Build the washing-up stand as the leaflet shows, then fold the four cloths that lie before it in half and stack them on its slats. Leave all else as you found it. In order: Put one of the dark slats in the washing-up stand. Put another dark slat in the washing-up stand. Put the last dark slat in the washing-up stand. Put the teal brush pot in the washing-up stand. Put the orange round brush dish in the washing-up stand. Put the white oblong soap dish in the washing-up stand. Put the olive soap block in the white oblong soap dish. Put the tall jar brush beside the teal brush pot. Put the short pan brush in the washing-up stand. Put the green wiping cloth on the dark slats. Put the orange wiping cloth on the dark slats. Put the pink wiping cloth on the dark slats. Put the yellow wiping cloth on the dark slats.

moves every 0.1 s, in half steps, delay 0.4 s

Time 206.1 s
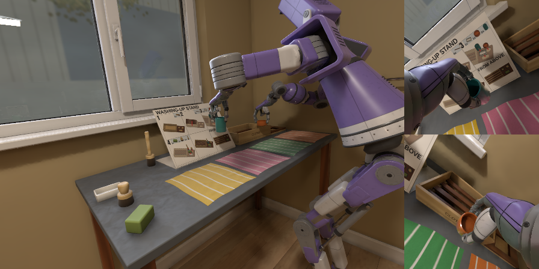C512 R591551556500600500432500573055t516510624i524580625m507581625r490544555e680524553 L522533492499600500568500427047t515487624i524425626m507425625r490457556e523486399

hold
Rt500515499
Re496520484
Re491542464 Lt500484498
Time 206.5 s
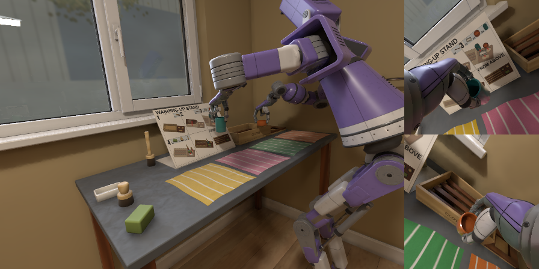C512 R591551556500600500432500573055t516510624i524580625m507581625r490544555e680524553 L522533492499600500568500427047t515487624i524425626m507425625r490457556e523486399

Re486554453
Re481554447
Re476552444
Re474548443
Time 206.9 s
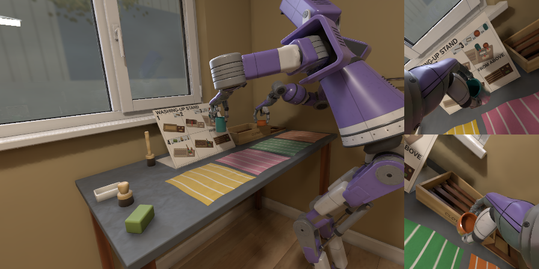C512 R591551556500600500432500573055t515510624i524580625m507581625r490544555e679526552 L522533492499600500568500427047t517487624i524425626m506425624r490457556e523486399

hold
Lt499484498
hold
hold
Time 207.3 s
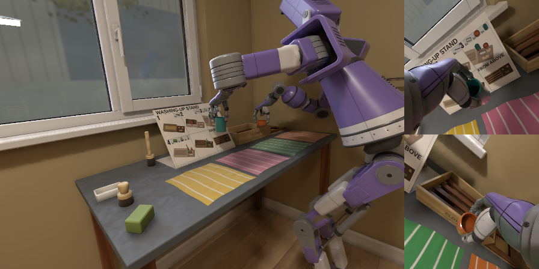C512 R591551556500600500432500573055t515510624i524580625m507581625r490544555e675537541 L522533492499600500568500427047t517487624i524425626m506425624r490457556e523486399

R501500504
R501498513
R503498526500502500500
R507500537
